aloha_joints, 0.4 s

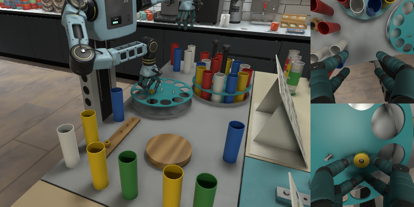R joints 50 36 -75 117 -123 94 1, 358 -86 86, 0 0 -100, -28 -96 0, 19, tips 19 -19 130, 19 17 129, -19 7 127, -19 -2 124. L joints 116 77 -95 130 -72 102 -38, 347 272 331, 0 0 -100, -5 -100 0, 50, tips 19 33 131, 19 -33 131, -19 -33 131, -19 33 131. Torso joints 758. Base. Camera 969 -907 593, -50 71 -50, 82 58 0
[2.027, 1.340, -1.666, 2.269, -1.265, 1.772, -0.664, 0.45, 0.019, 0.033, 0.131, 0.019, -0.033, 0.131, -0.019, -0.033, 0.131, -0.019, 0.033, 0.131, 0.865, 0.631, -1.313, 2.042, -2.154, 1.647, 0.021, 0.17, 0.019, -0.019, 0.130, 0.019, 0.017, 0.129, -0.019, 0.007, 0.127, -0.019, -0.002, 0.124, 0.758, 0.000, 0.000, 0.000]

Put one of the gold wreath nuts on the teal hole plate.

[2.027, 1.339, -1.666, 2.267, -1.265, 1.771, -0.664, 0.45, 0.019, 0.033, 0.131, 0.019, -0.033, 0.131, -0.019, -0.033, 0.131, -0.019, 0.033, 0.131, 0.736, 0.527, -1.159, 1.965, -2.248, 1.748, 0.992, 0.04, 0.019, 0.005, 0.119, 0.017, -0.020, 0.105, -0.019, -0.017, 0.110, -0.019, 0.016, 0.112, 0.758, 0.000, 0.000, 0.000]
